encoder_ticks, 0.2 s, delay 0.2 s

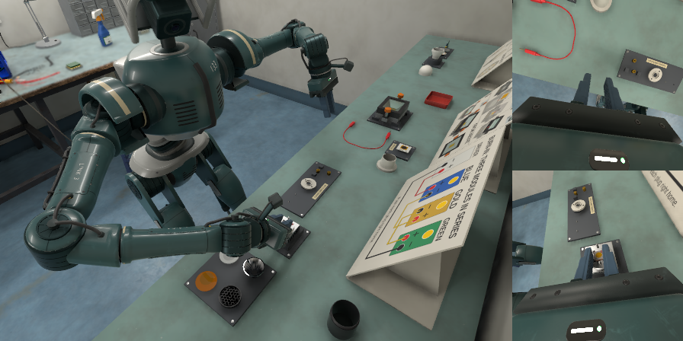R joints 79 52 -97 102 -49 40 -67, 450 -72 66, 1 82 -57, 100 -1 0, 18. L joints 59 88 -45 138 -97 89 52, 353 331 159, 34 3 -94, 6 -100 -1, 25. Torso joints 325. Base. Camera 714 -489 671, -48 58 -66, 79 62 -3
2947,2637,948,3211,1488,2500,1285,18,2715,3048,1539,3615,949,3057,2645,25,325,0,0,2048

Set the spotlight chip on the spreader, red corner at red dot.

2938,2634,949,3206,1488,2498,1278,14,2714,3047,1538,3614,948,3058,2644,25,325,0,0,2048
